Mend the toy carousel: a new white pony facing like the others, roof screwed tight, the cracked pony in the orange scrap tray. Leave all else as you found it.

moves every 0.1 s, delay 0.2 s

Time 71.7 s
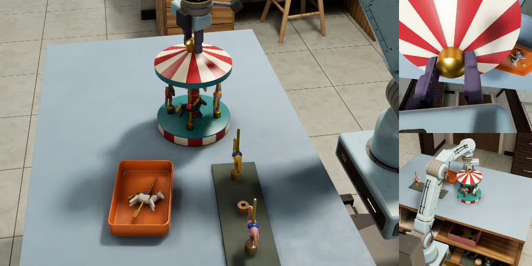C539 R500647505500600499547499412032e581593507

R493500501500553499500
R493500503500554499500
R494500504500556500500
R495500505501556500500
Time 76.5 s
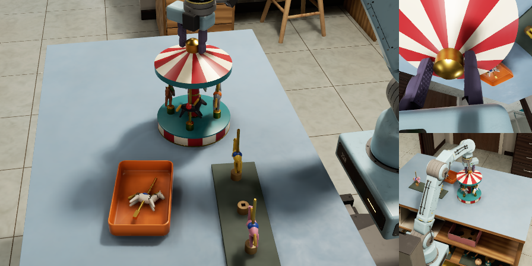C539 R503648506500600500587499451043e583592510

R498500503500484501500
R499500501500492501482
R500500500500497500500
hold
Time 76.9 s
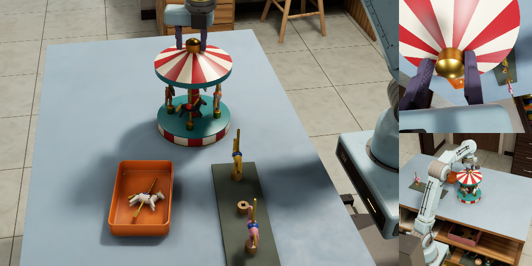C539 R503647508500600499600500491043e584592513

R500500500
hold
hold
R500500500500505500500
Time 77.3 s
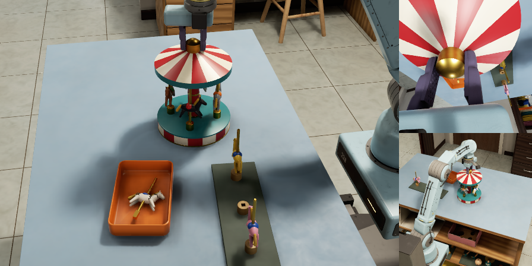C539 R502647508500600499600500495033e584592513

R500500498500515500500
R499500496500528500500
R498500495500540500500
R497500494500547500500
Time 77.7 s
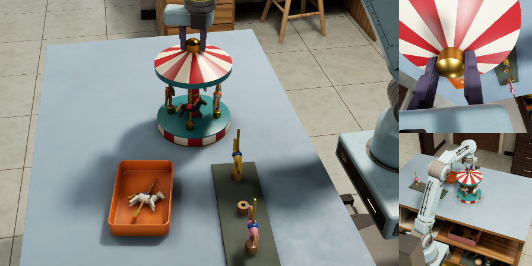C539 R502647508500600499599500485032e583592512

R495500495500550500500
R494500496500551499500
R494500497500551499500
R493500498500553499500
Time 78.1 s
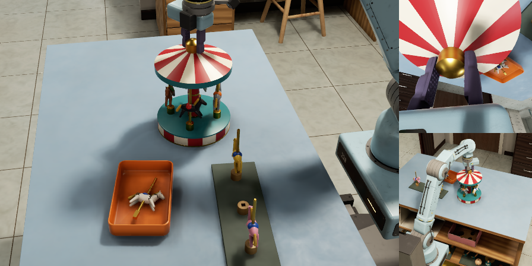C539 R501647505500600499568500426032e582592509

R493500499500553500500
R493500501500553500500
R493500503500552500500
R494500504500553499500
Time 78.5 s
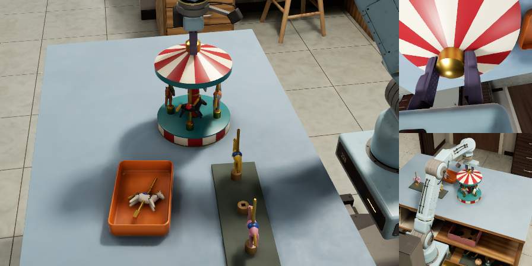C539 R498647504500600499505499400032e579594504

R495500505500552499500
R496500506500553499500
R497501507501552499500e494505488
R498501507501552499500e495505487
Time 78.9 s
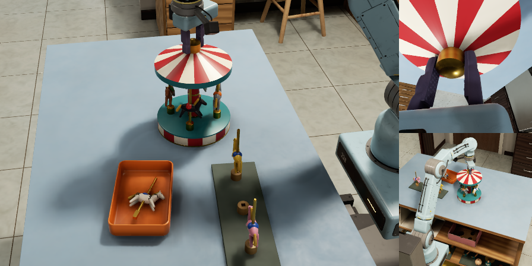C539 R495647506500600499425499434032e576596501

R500501507501553499500
R502501507500553499500
R503501507500552499500
R504502506500552499500
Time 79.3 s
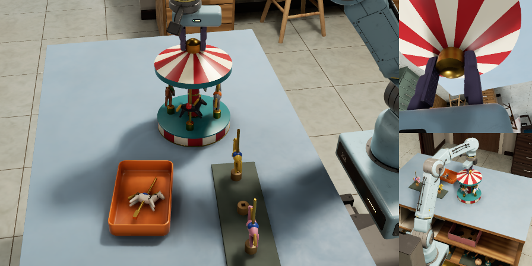C539 R494648509499600499400500509032e574598496

R505502504500546499500
R505502503500540499500
R504502502500532499500
R504502501500525499500
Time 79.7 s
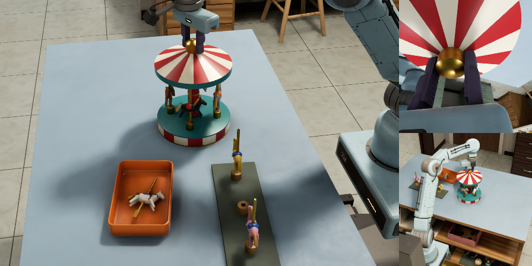C539 R495648512499600499434500575032e574599492

R503502500500519499500
R502502500500514499500
R502502500500509499500
R500500500500498500500
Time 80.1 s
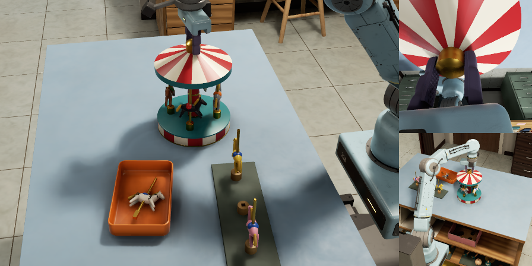C539 R497648512499600499468501595033e574600489

hold
hold
hold
hold
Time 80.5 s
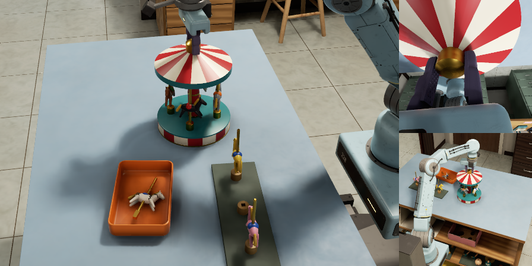C539 R497648513500600499471501596033e574600489

R500500500500499500517
hold
hold
hold
R500498500
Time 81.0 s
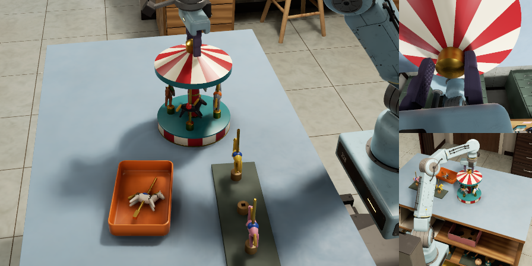C539 R497648513500600499470501595047e574600489

R499492501
R500483502
R502470502500499500500
R507460501500497500500
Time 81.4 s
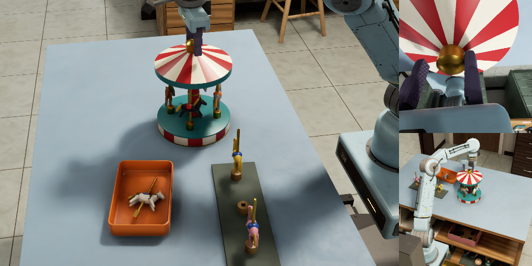C539 R497645513500600499470501595050e574600489

R521462499500492500500
R534469497500488500500
R542479496500485500500
R541489497500484500500
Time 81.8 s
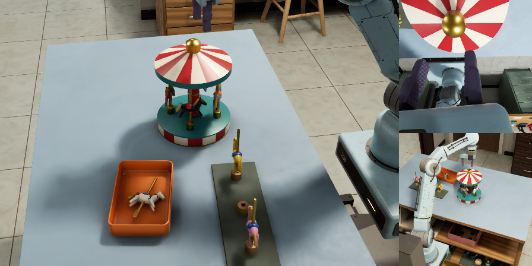C539 R501632513500600499464500593050e578596493

R531495498500488500500
R519498499500493499500
R508501500
R503500500500499500500
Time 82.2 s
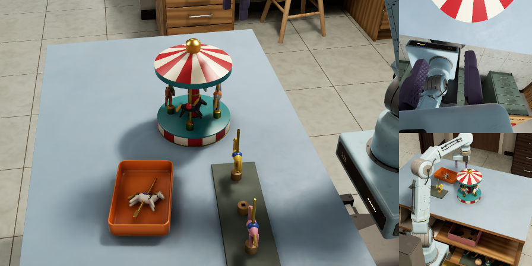C539 R517625512499600499445500584050e596587495

hold
hold
hold
hold
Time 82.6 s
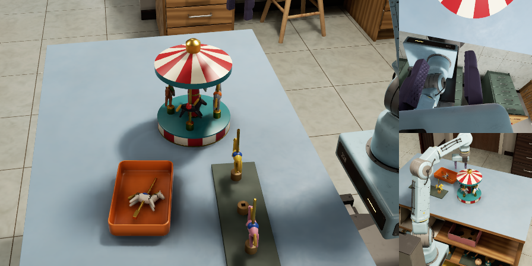C539 R520625512499600499443500582050e599586496

hold
hold
hold
hold
